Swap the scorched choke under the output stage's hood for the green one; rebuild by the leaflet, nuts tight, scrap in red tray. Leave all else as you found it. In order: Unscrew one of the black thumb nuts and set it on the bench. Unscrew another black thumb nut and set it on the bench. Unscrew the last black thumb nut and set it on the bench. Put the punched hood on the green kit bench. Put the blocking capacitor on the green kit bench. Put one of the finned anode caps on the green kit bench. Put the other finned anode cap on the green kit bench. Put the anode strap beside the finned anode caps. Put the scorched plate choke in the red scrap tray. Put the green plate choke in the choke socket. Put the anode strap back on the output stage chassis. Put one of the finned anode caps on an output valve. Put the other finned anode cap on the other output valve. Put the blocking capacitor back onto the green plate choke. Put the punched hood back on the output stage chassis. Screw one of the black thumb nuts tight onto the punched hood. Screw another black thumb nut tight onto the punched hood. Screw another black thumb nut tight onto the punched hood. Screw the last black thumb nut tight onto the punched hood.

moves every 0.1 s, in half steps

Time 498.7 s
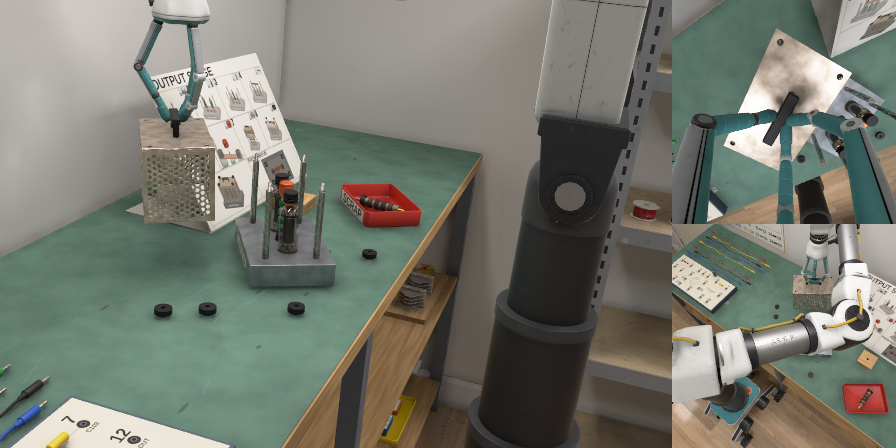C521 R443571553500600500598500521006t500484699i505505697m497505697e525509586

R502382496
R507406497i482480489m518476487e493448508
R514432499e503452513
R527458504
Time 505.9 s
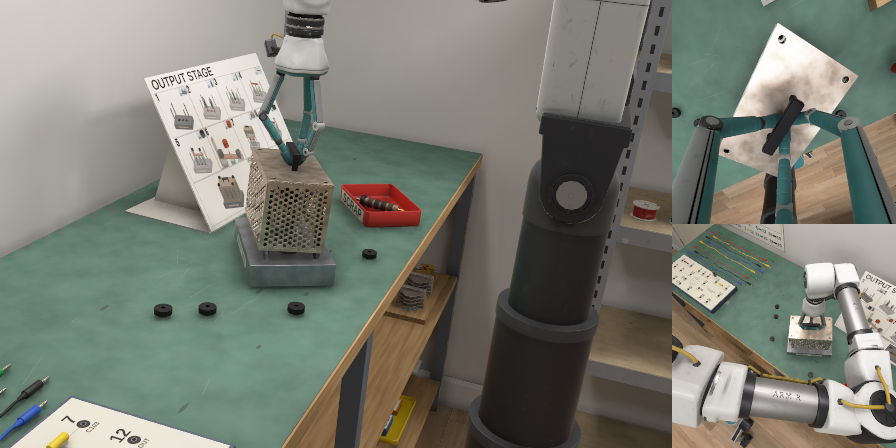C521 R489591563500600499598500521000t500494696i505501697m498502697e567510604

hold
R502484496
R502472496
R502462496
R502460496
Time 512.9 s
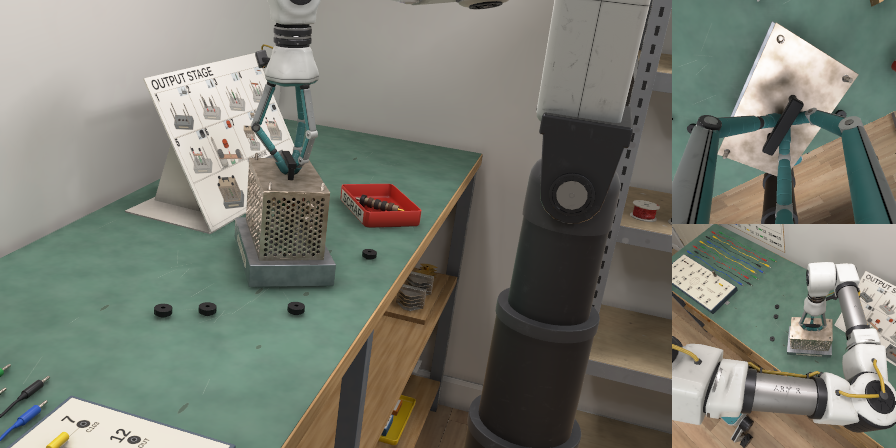C521 R487595564505600499598495519000t500492696i506502696m496503697e563513602

R502496496501498504500t500477504m480511503
R502498499t500481503
R502498499500498503500t500487502
R502498499500498503500i501500500
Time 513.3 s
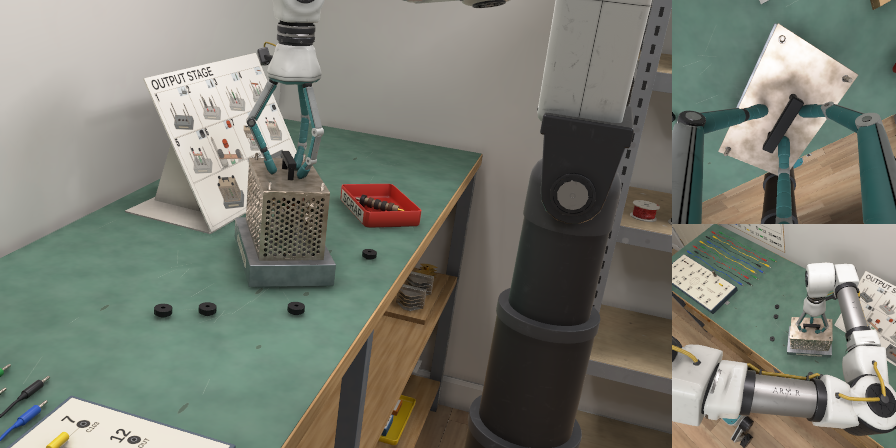C521 R487594564503600500598497520043t500470700i523514699m477514700e564512603

R503498497501498504500
Rt500498500
R503496497503500503500t500501500
R502492499t500503500
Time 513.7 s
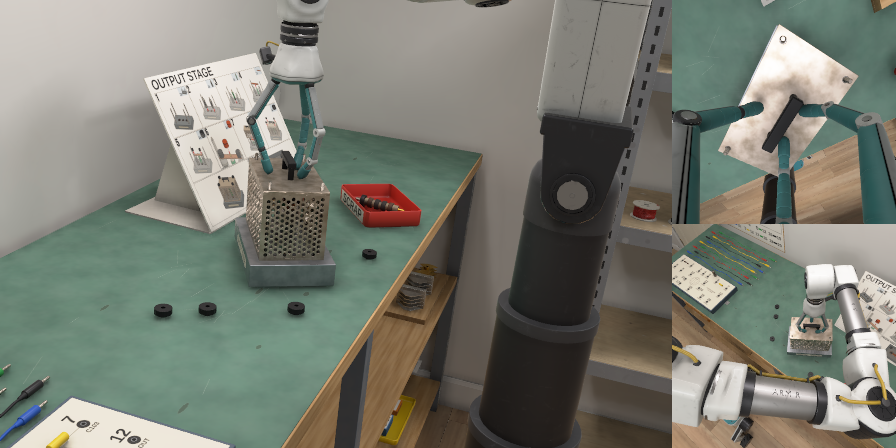C521 R487594564501600500598499521047t500465700i523513699m476514700e566512603

R502472496t500506500
R499450493t500503499i499499500m501499500
R483438470501488502500t500502499
R463440445500474500500t500508497i490494497m510494497
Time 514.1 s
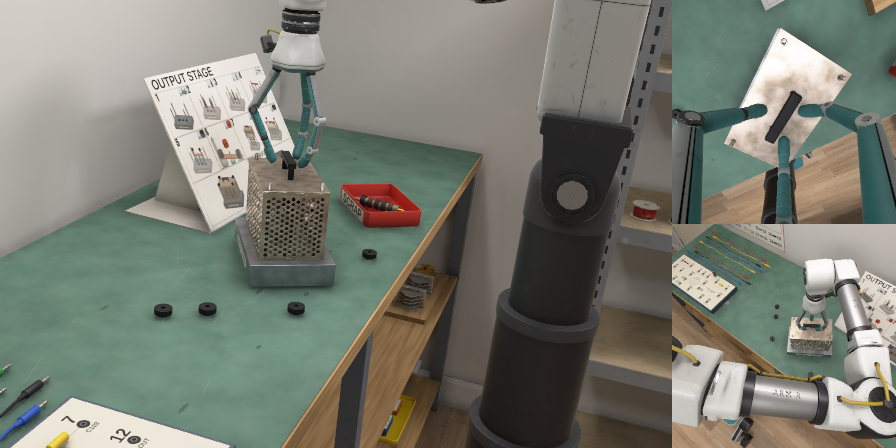C521 R487588563500600501598500522042t500470699i523513699m477513700e565510604

R442460416500456500500t500502500i499500500m501500500
R428478398500446500500t500505499i494497498m507496498e396512463
R424494389500440500500t500499502i505503502m495503502
R423496385500438500500t500500501
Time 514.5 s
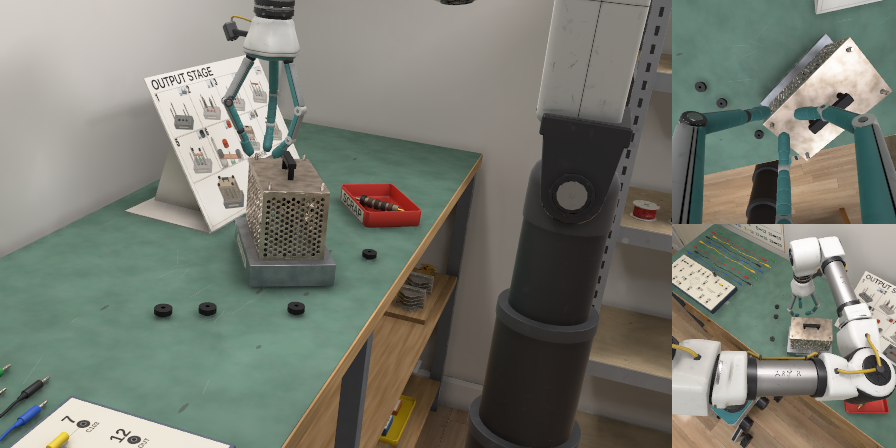C521 R476583548500600500587500548031t500475699i518510698m483510698e548512598

R423498385500436500500
R423498385500436500500i502501500m498501500
R423498385500436500500
R424500387501436502500
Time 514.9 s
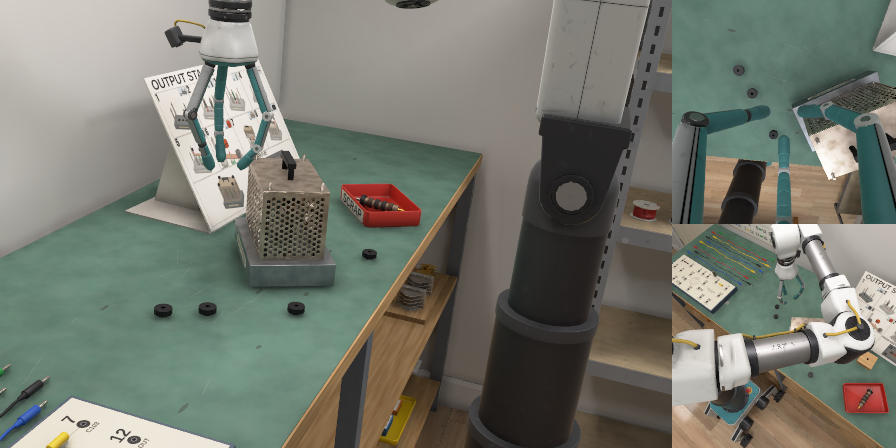C521 R462583529501600500564499577039t500474700i522513699m478513700e529514586

R425508388501436502500
R427524394500436503500
R441558414498440501500
R458590439498446501500
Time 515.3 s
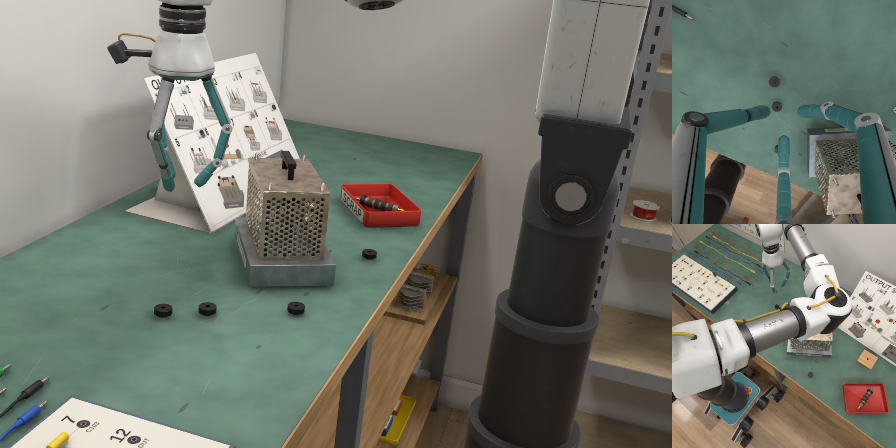C521 R449587512500600501531499595039t500474700i522513699m478513699e514515572

R480616465500456500500
R493628485500466503500
R499630496500472503500
R502626499500474503500
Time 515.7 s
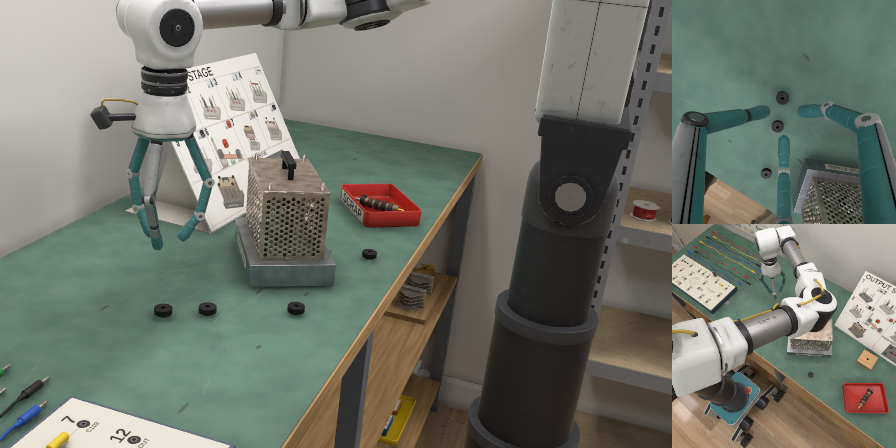C521 R446608508501600501509499600039t500474700i522513699m478513699e512523566

R503604497498478501500
R503580497500484500500
R502546499
R502520499501496502500
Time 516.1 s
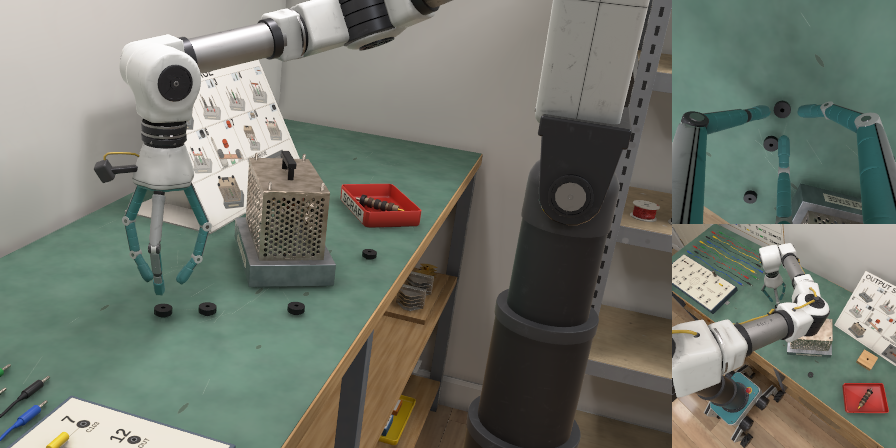C521 R446623508501600500498500600039t500474700i522513699m478513699e513529562

R502504499
hold
hold
R502510493500496500500
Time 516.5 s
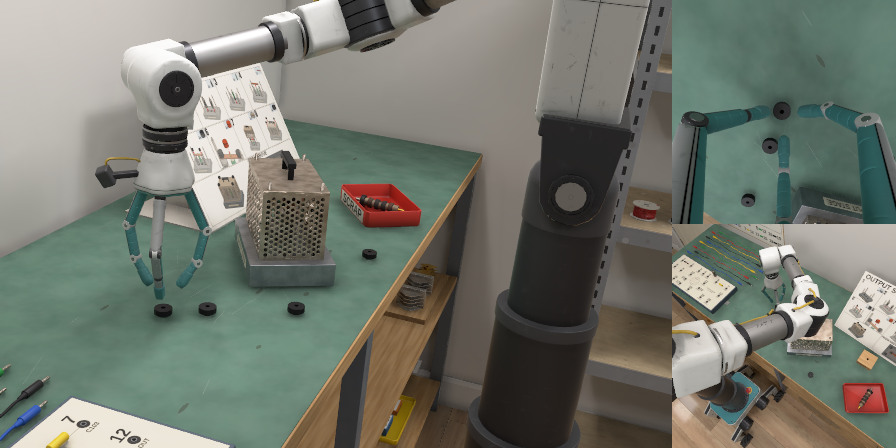C521 R446624508500600501497499600039t500474700i522513699m478513699e513529562

R503522487498494501500
R503534487
R502538490500496500500
R502538496
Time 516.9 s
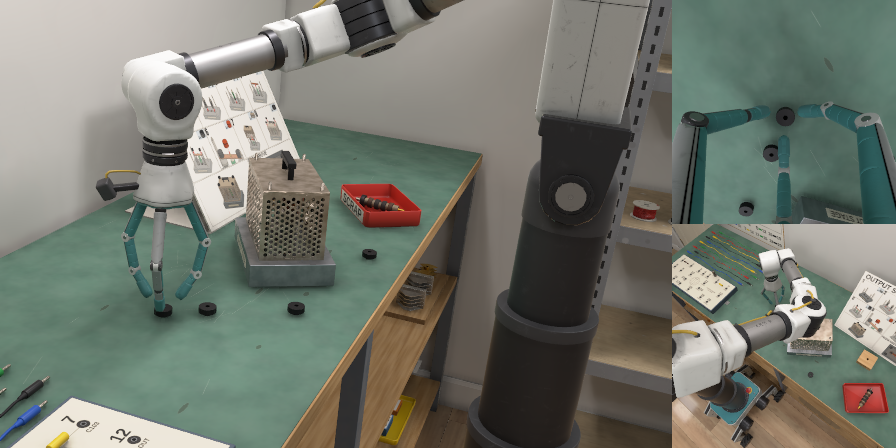C521 R447629507500600500494500600039t500474700i522513699m478513699e513531560

R502534496t500503500i498499500m502499500
R502522499t500509500i493496500m507496500
R502510499501502502500t500512500i490494500m510494500
R502502499501504502500t500503499i497498499m503498499
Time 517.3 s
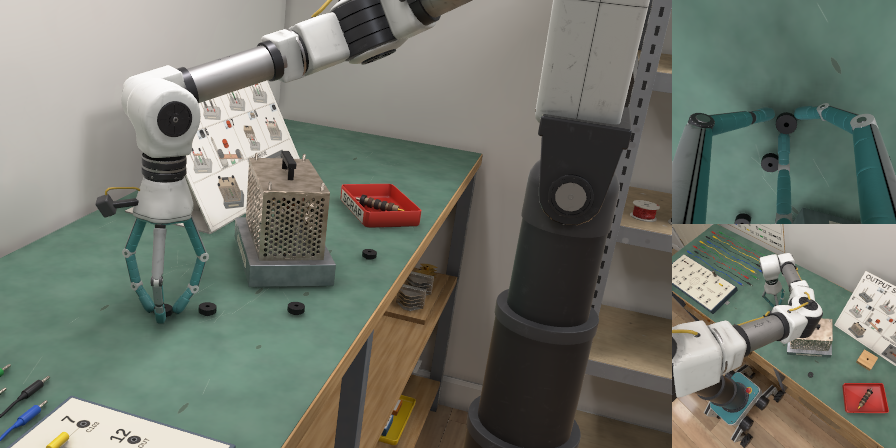C521 R447634506500600501494500600025t500482700i517510700m483510700e513533558

R502498499500506500500t500507498i491495497m509495497
Rt500511495i484491493m516491493
R500498497500504500500t500515494i480489492m520489492
Rt500514495
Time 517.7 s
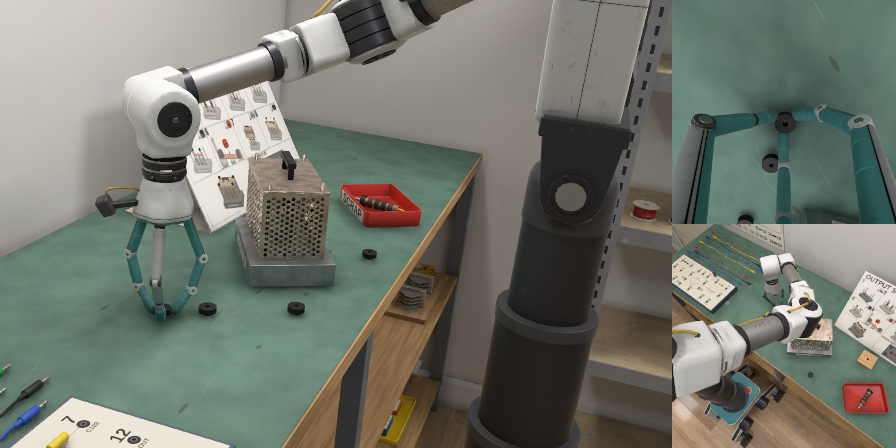C521 R447634507500600500497500600019t500486698i515508698m486508698e514533558

Rt500512496i480489492
Ri480488492
hold
hold
R502474499500496500500
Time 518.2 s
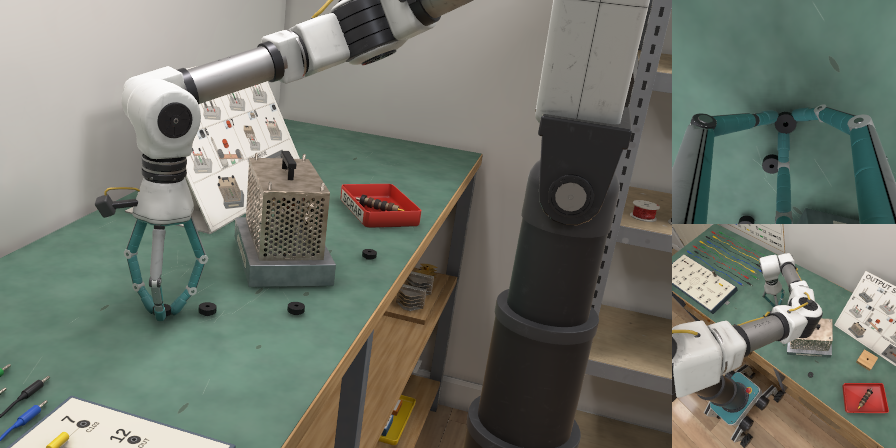C521 R447634506500600501497499600019t500486698i515509698m486508698e513533558

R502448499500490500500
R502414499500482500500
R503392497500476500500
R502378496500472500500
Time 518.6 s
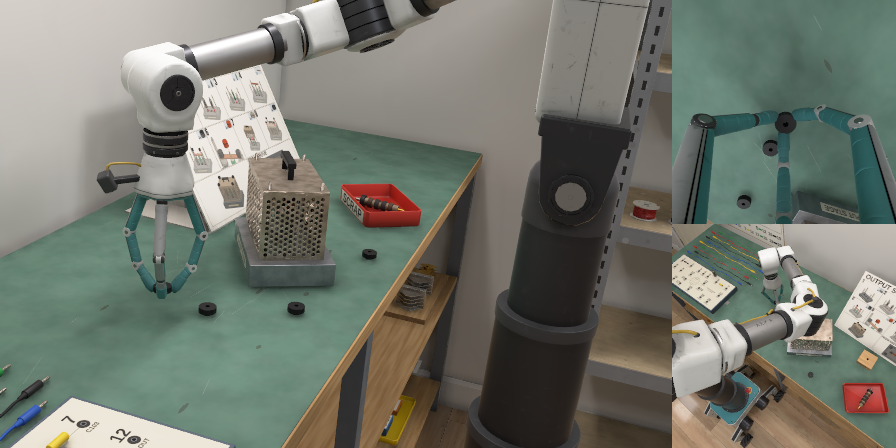C521 R447623506500600500489500599019t500486698i515509698m486508698e513528562

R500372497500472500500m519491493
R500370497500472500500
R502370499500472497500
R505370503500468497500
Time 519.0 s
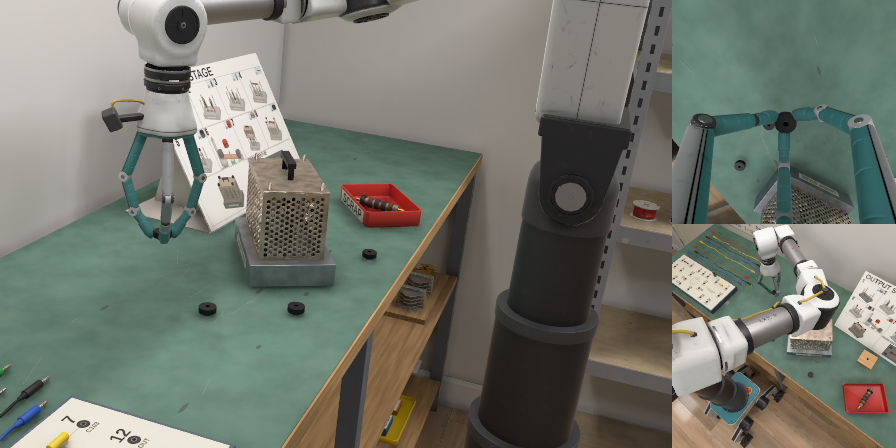C521 R446601506499600500473500596019t500486697i516508699m486507698e511518567

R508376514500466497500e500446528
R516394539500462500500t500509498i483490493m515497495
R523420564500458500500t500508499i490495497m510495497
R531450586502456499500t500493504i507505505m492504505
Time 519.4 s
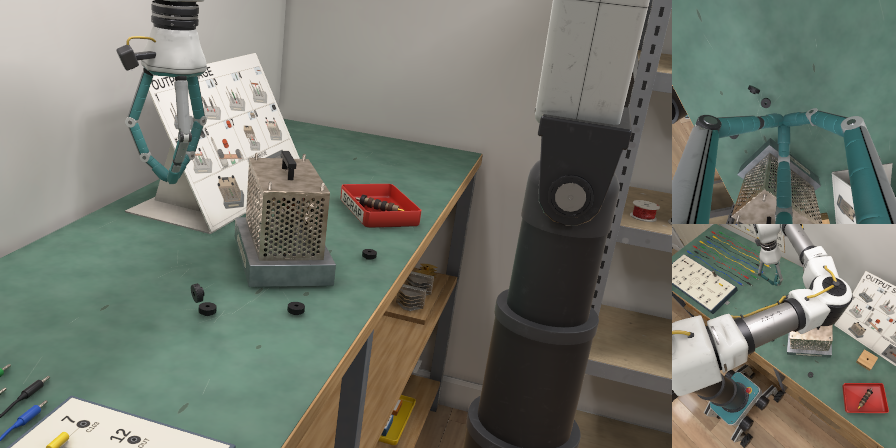C521 R449583512499600500452500588000t500493696i505502695m496503695e513509574

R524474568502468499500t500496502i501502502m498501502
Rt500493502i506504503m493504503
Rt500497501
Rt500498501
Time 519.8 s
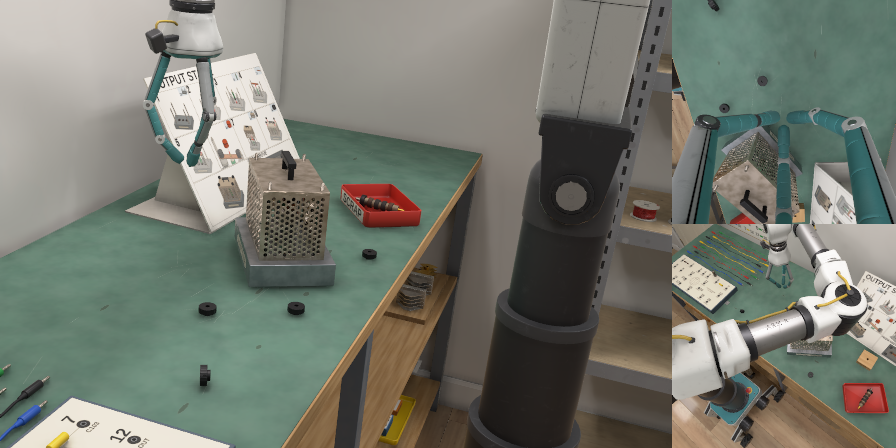C521 R452580521499600500440499580012t500487699i510506699m490506699e518507580

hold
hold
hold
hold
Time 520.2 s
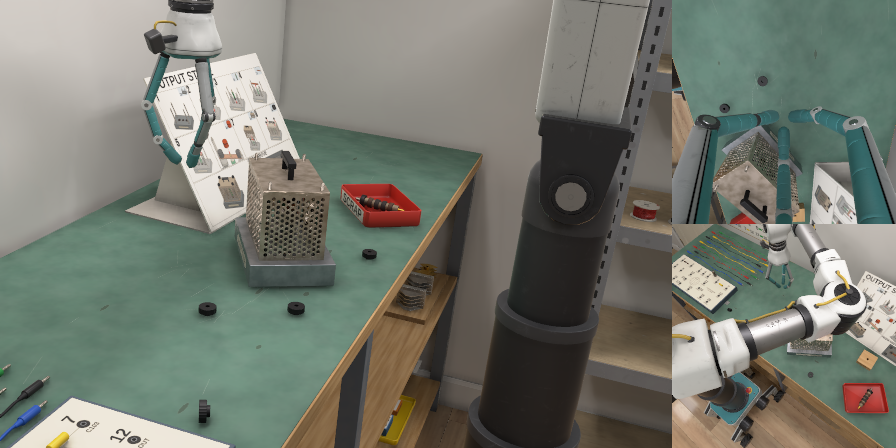C521 R452580521500600500441499580014t500486699i511507699m489506699e518507580

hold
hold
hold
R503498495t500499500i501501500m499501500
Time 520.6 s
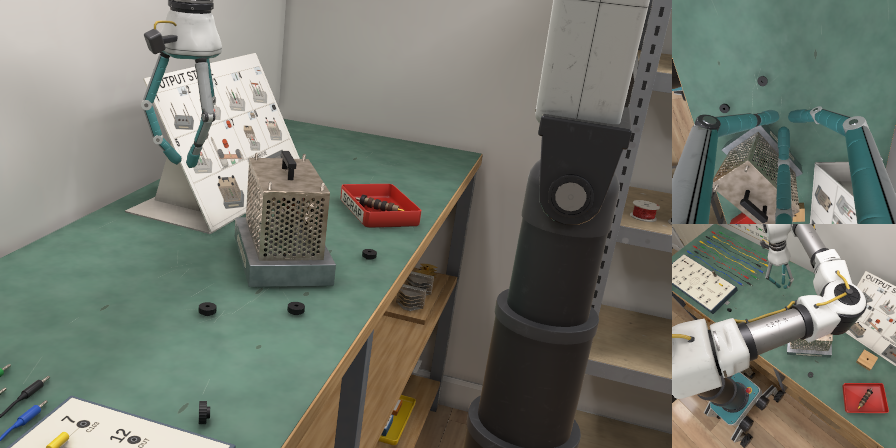C521 R452580521500600501441499580014t500486699i511507699m489506699e518507580

R508500475t500493500i506503500m494504500
R517500451500502500500t500488500i511506500m489506500
R526502417500504500500t500484500i514508500m486508500
R534504396t500483500i516509500m485509500
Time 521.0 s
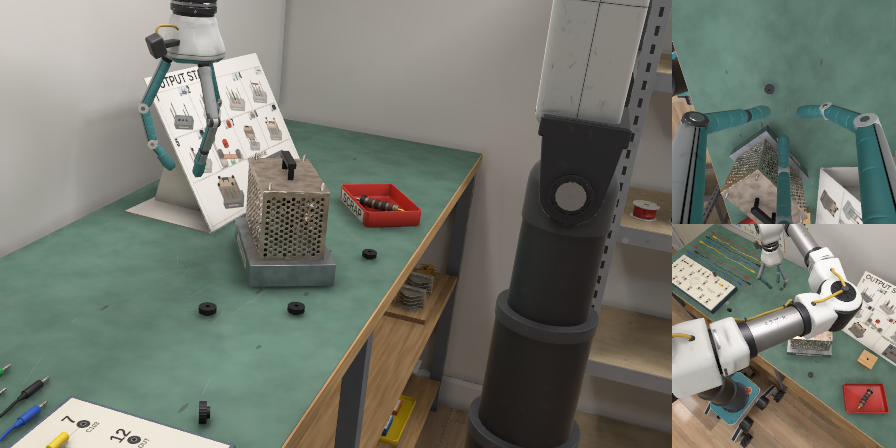C521 R454580512500600500442499581042t500472699i523514699m476514699e516508577

R539506379500504500500t500487500i512507500m488507500
R541508372500506500500
R541508369500506500500
R542506371500506500500
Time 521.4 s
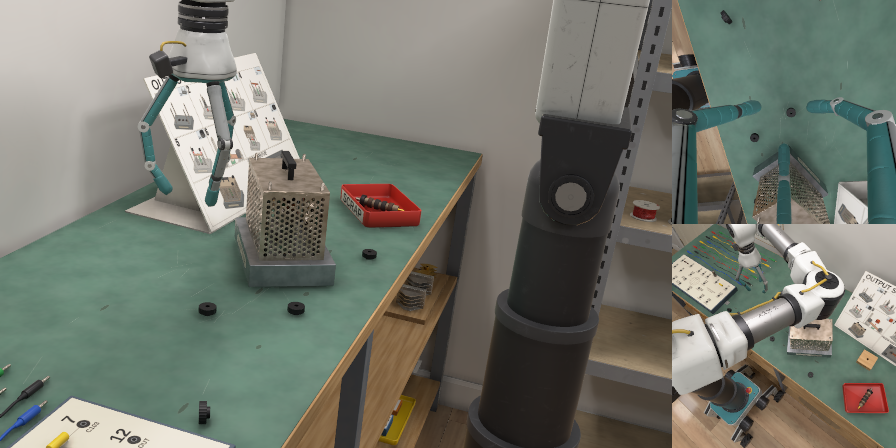C521 R460582491500600501444499583063t500462699i533519699m467519699e508511567

R542506371500506500500
R542506371500506500500
R542512371500506500500
R541518372
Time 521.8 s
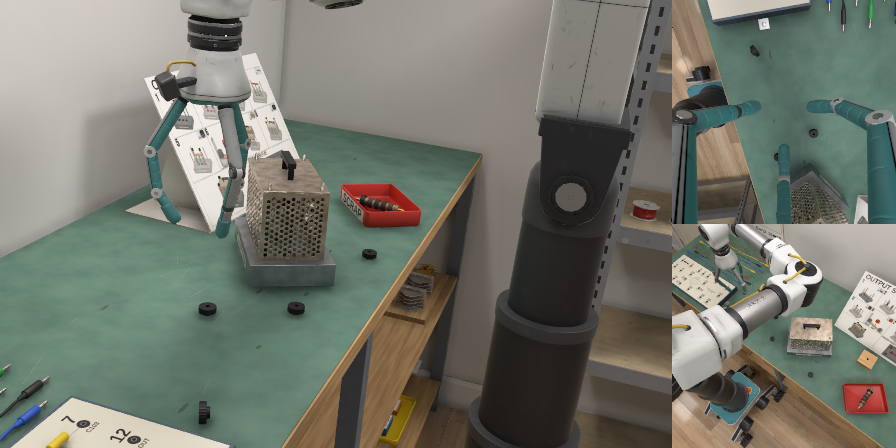C521 R467584470500600501447499585063t500462699i533519699m467519699e501514553

R540534378498504501500
R538550387498504501500
R532570405498504501500
R525582426500504500500e504552438
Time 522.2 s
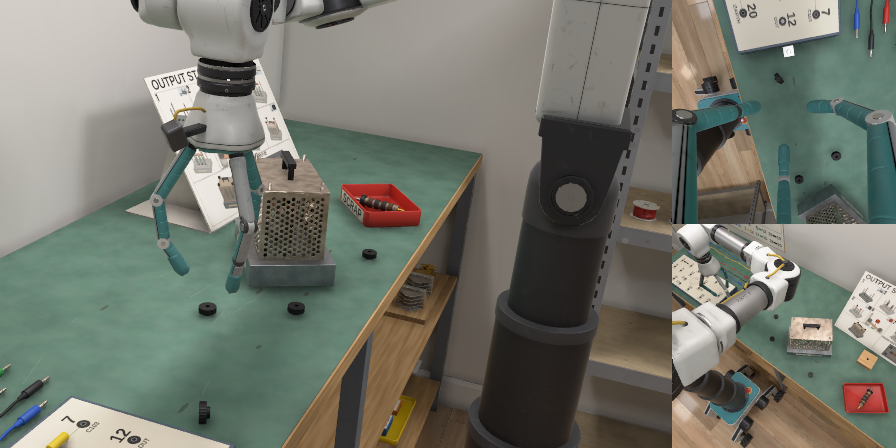C521 R473593451500600501449499586063t500462699i533519699m467519699e497519538

R519594447e514556453
R514600463
R508606478
R504604489498500501500
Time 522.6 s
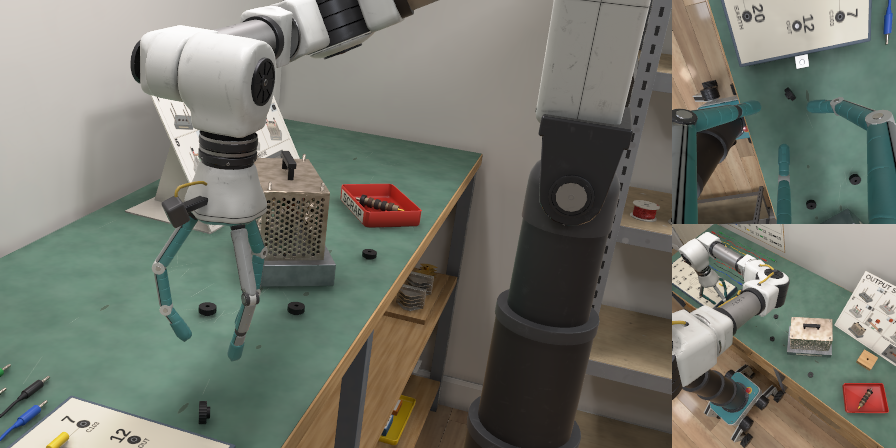C521 R475610446500600501450499587063t500462699i533519699m467519699e499528530

R503592495
R500572497
R502544496
hold
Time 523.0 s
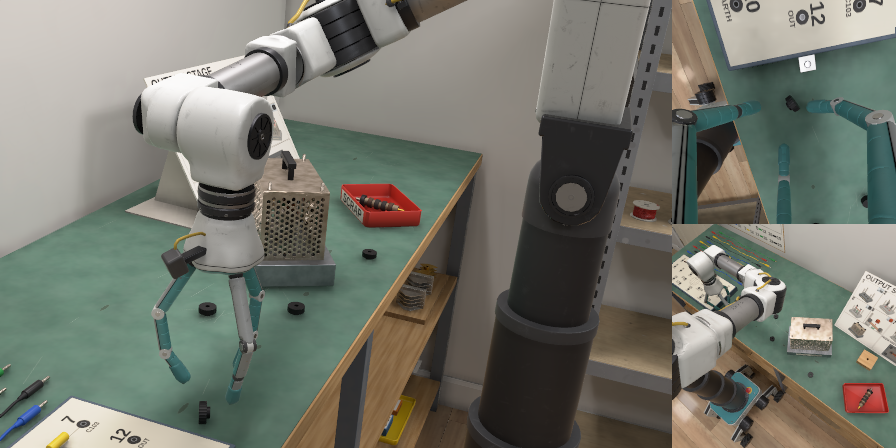C521 R475622445500600500450500587063t500462699i533519699m467519699e502534529

hold
hold
R502498499
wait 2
R503504497500494500500
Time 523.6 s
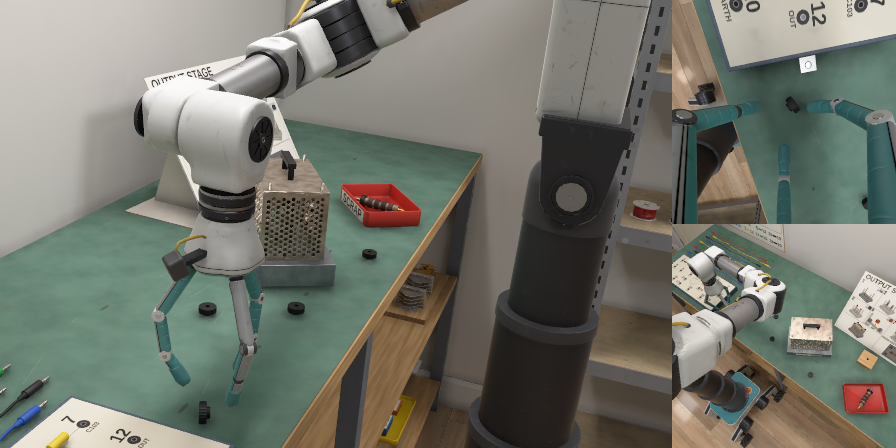C521 R475622445500600500450500586063t500462699i533519699m467519699e502534529

R506508498500488500500
R506514498500482500500
R506518498500480500500
R505526496500484500500
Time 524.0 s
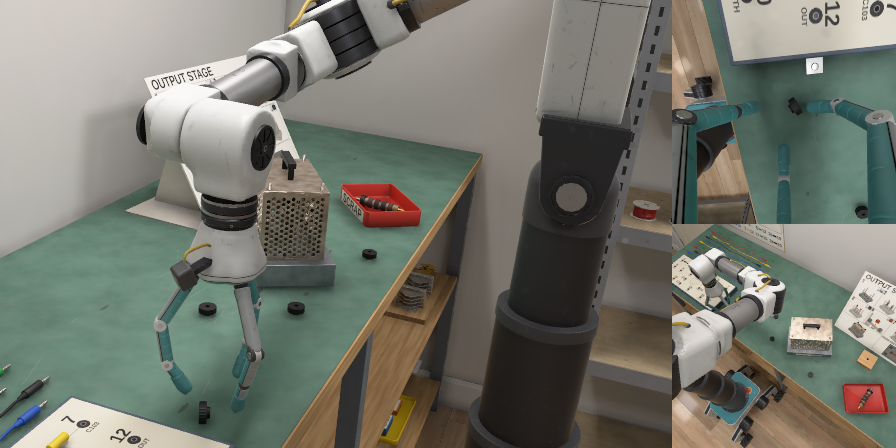C521 R475625445500600500442500581063t500462699i533519699m467519699e502534528

R507534497500488500500
R513528497
R520518499500496500500
R524506501
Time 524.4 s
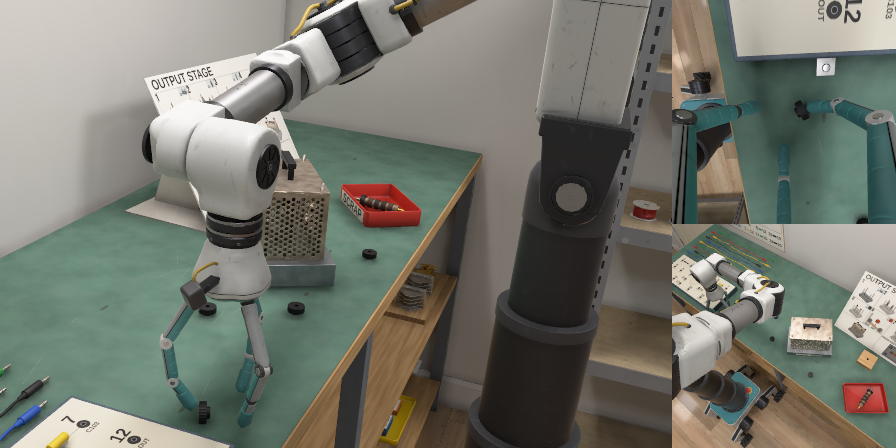C521 R477629445500600500438500579063t500462699i533519699m467519699e503536528

R525500503t500503500i498499500m502499500
R510488500t500508500i493496500m507496500
R492478496t500512500i490494500m510494500
R474468493t500502500i498499500m502499500
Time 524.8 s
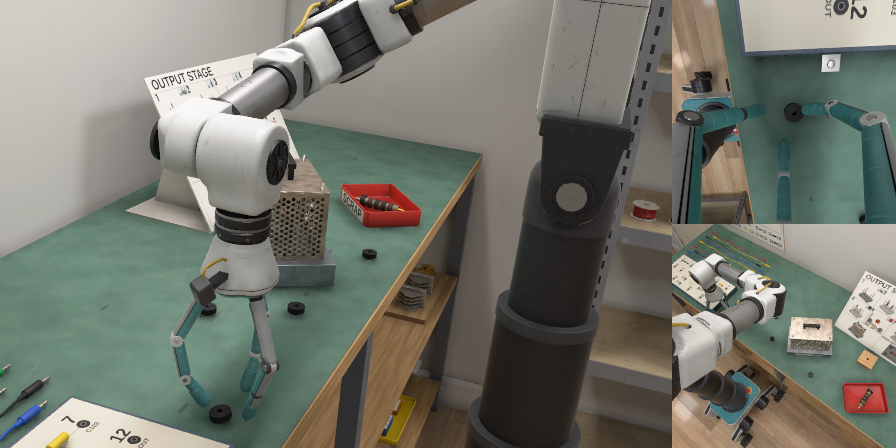C521 R478627445500600500438500578046t500471699i525515699m474515699e503536529

R467466491t500507498i491495498m509495498
R474474493t500502500i497499500m502499500
Rt500506499i494497499m506497499
Rt500510498i489494497m511494497
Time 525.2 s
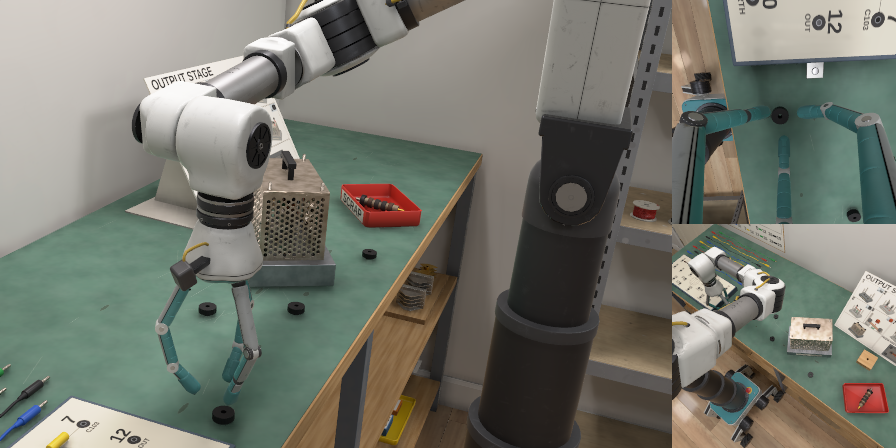C521 R474624445500600500438500578036t500475699i521512698m479513698e501533528

Rt500501500i499499500m501499500
R502498499t500497502i504502502m497501502
Rm493504503
Ri504502501
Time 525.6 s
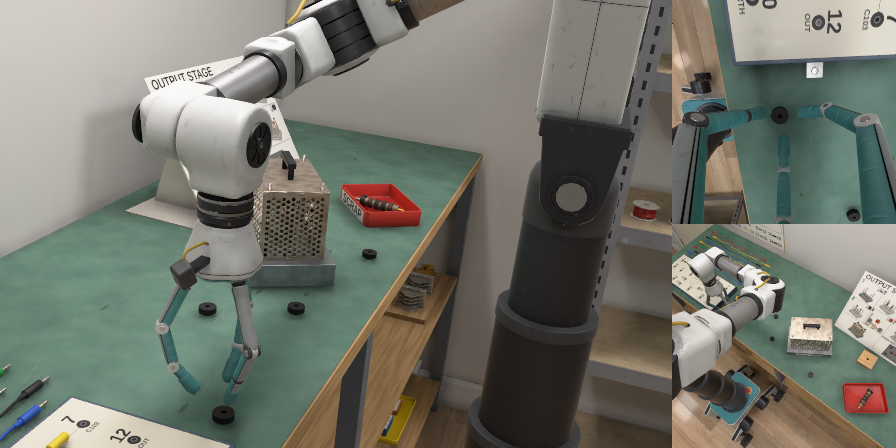C521 R474624445500600500438500578038t500474700i522513700m478513699e501533528

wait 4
R502500499
hold
hold
R509510498500496500500
R517524499500494500500
R518536501500494500500
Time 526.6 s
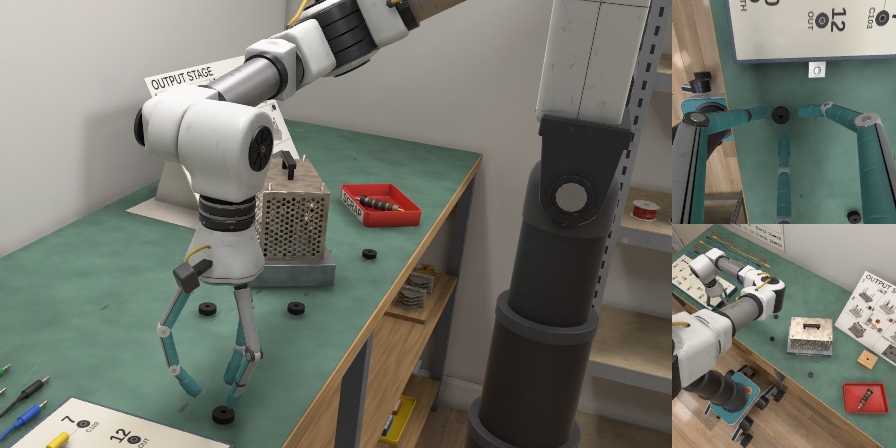C521 R475625445500600500437500578039t500474700i523513699m478513700e502534528

R513542500e515526496
R504540499500498500500
R503536497t500504499i498499500m502498500
R500524497t500510499i493496500m507496500
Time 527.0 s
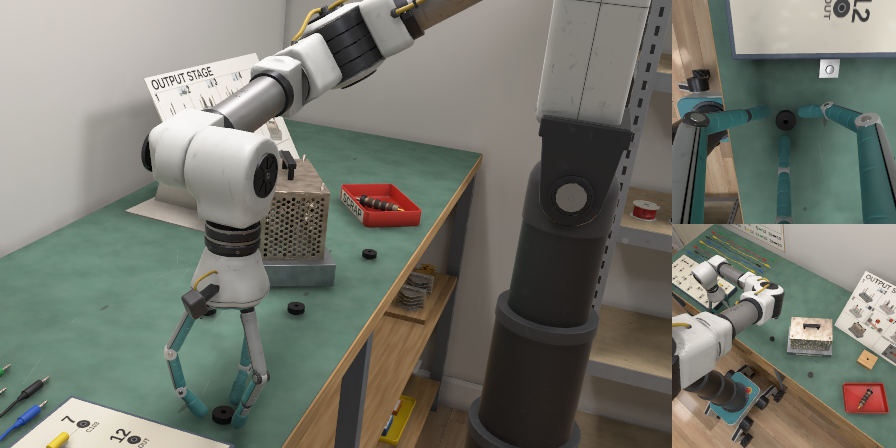C521 R477632445500600500436500576038t500475700i522513699m478513700e504538527

R500512497501502502500t500512500i490494500m510494500
Rt500502499i497498499m503499499
R503500497500504500500t500506498i491495497m509495497
R503500497500504500500t500512495i484491493m516491493
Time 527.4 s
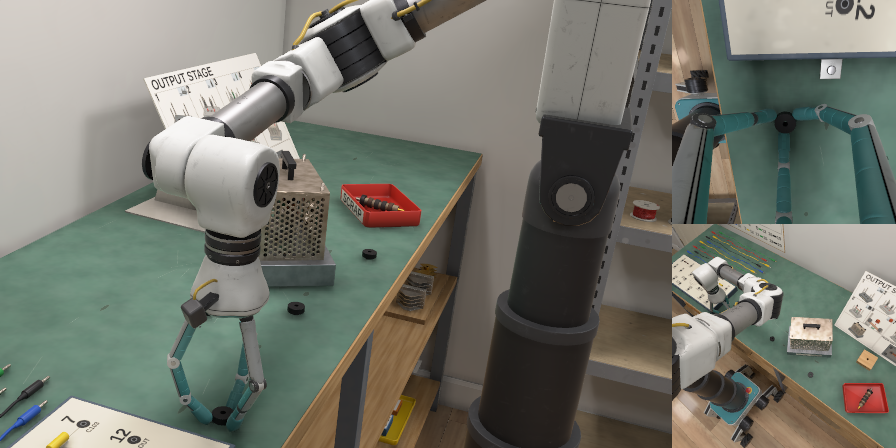C521 R477634445500600500436500577023t500483698i516509699m484509699e504539527

R502498499500504500500t500516495i479489492m521488492
Ri480489492
R500498497500502500500i480488492
Rm519490493
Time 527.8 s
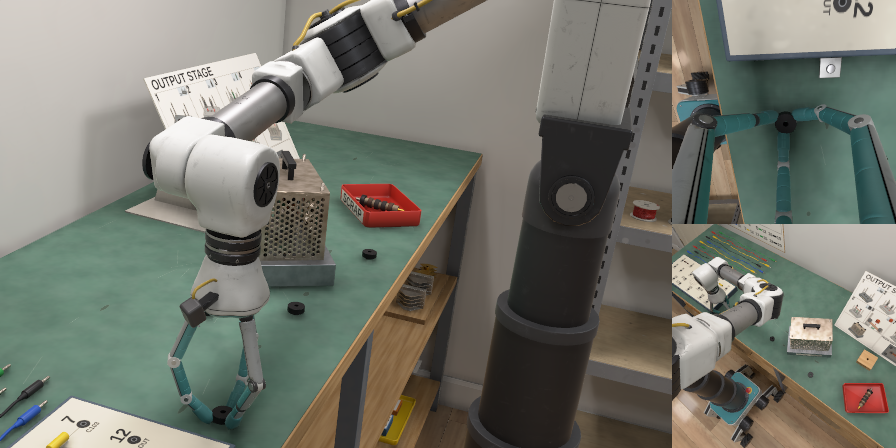C521 R477634445500600500438500578019t500486698i515508699m486507698e504539527

hold
Rm519491493
hold
R502486499500498500500
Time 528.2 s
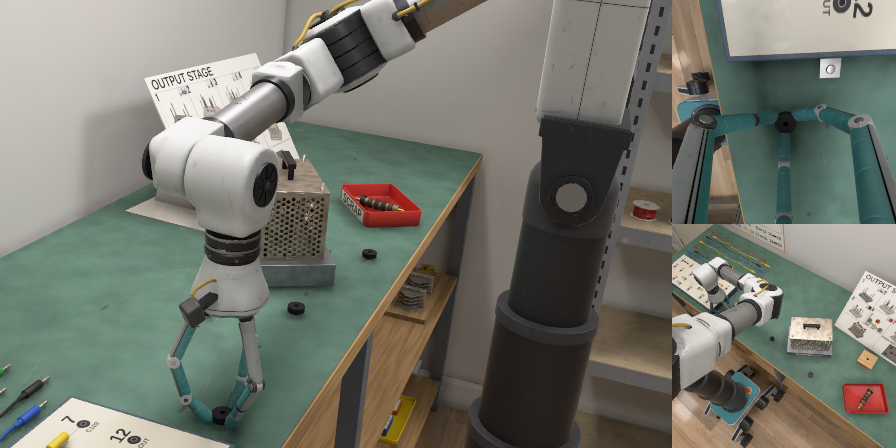C521 R477634445500600500438500578019t500486698i515508699m486508698e504539527

R502462499500496500500
R502430499500492500500
R502400499500488500500
R500380497500486500500
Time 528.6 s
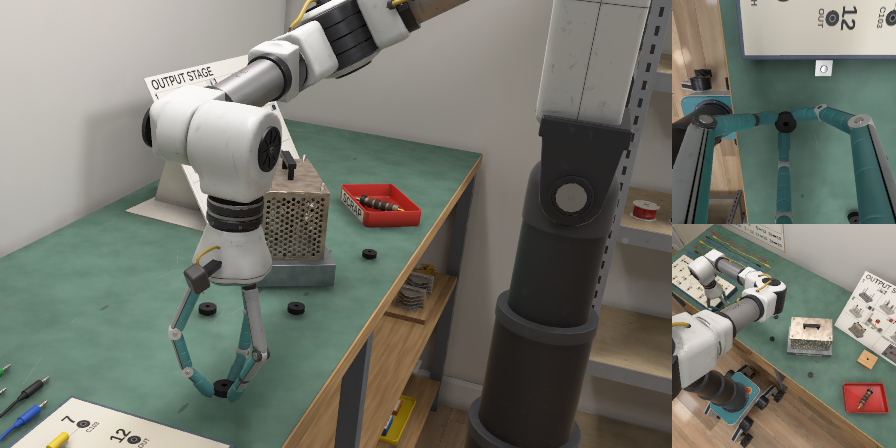C521 R477622445500600499434500575019t500486698i515508699m487508698e502534529

R502370499503484500500
R502368499503484500500e472440513
R502366499502484499500
R501368504502484499500
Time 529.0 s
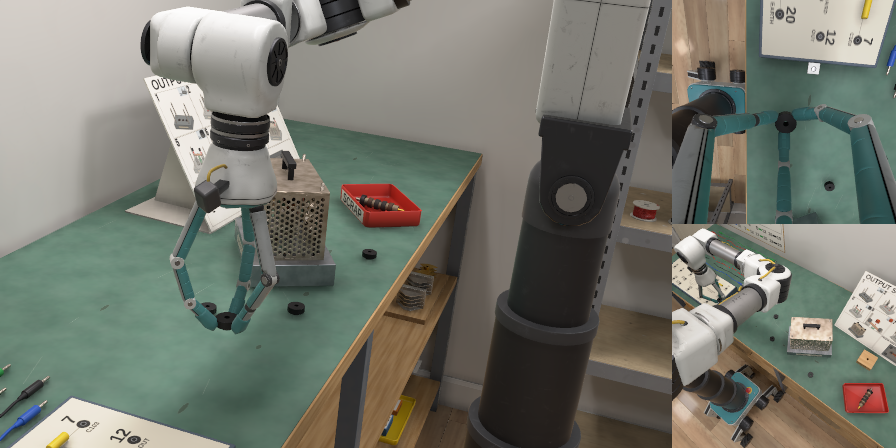C521 R477600445500600500427500569019t500486698i515508699m487508698e497524532

R500370516502482499500t500513496i479489492
R500388541502480499500
R499414575502480499500
R499446607502482499500
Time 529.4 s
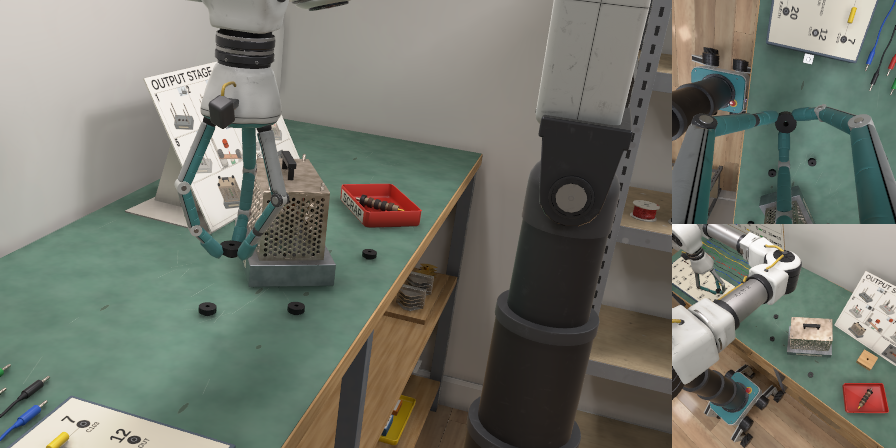C521 R476582454500600500420500560019t500486698i515508699m486508698e495513538

R496470626500484500500e537480616
R494488633500484500500
R496496635500484497500
R494498636502484499500m520491493
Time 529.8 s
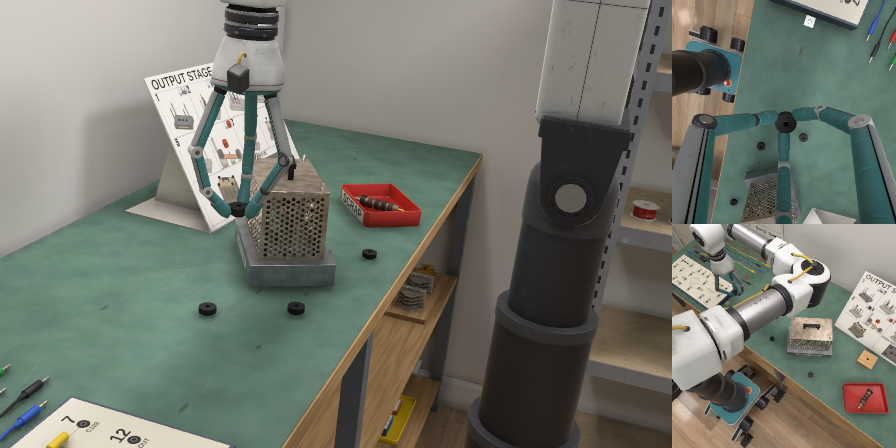C521 R476580477500600500415500552019t500486698i515508699m486508698e502510559

R494498636502484499500
R495498635502484499500
R495498635502484499500
R494498633502484499500
